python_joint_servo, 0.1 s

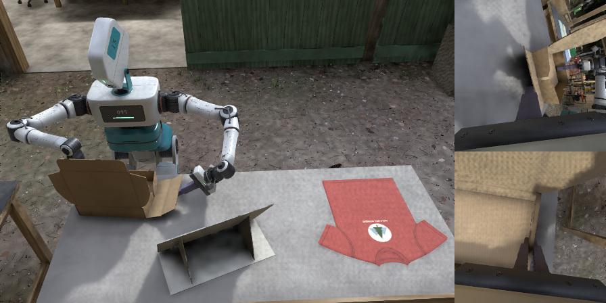R joints 101 37 -93 104 -84 90 74, 454 -140 833, 5 1 -100, -11 -99 -1, 9. L joints 97 63 -109 73 -25 78 -14, 496 267 852, -3 -84 -54, -16 -53 83, 0. Torso joints 209. Base. Camera 1574 483 2045, -75 1 -66, 3 100 -2
right.servo_j([1.757, 0.644, -1.619, 1.820, -1.458, 1.567, 1.286])
right.gripper.move(0.009)
left.servo_j([1.695, 1.095, -1.898, 1.267, -0.431, 1.369, -0.237])
left.gripper.move(0.000)
torso.move(0.209)
base.move(0.000, 0.000, 0.000)

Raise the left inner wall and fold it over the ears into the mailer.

right.servo_j([1.761, 0.630, -1.625, 1.815, -1.461, 1.580, 1.292])
right.gripper.move(0.006)
left.servo_j([1.732, 1.106, -1.886, 1.311, -0.449, 1.356, -0.190])
left.gripper.move(0.018)
